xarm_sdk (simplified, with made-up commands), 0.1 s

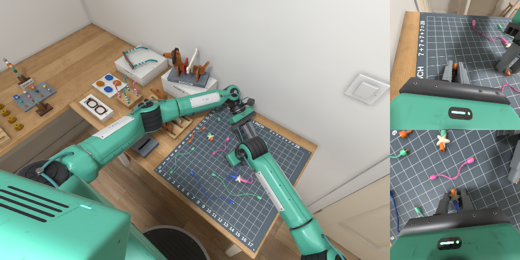R 578 23 818, 11 38 -92, 96 -28 0, 30. L 725 7 819, -21 -79 -57, -96 26 0, 14. Base. Camera 183 -135 1637, 41 37 -83, 63 -77 -3
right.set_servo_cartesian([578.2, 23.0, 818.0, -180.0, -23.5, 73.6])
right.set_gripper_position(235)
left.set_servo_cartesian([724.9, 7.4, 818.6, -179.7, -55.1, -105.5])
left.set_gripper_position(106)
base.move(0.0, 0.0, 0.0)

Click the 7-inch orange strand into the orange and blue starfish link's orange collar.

right.set_servo_cartesian([578.0, 23.0, 817.9, -179.9, -23.5, 73.8])
right.set_gripper_position(0)
left.set_servo_cartesian([724.9, 7.4, 818.7, -179.5, -55.0, -105.6])
left.set_gripper_position(0)
base.move(-0.1, 0.0, 0.0)
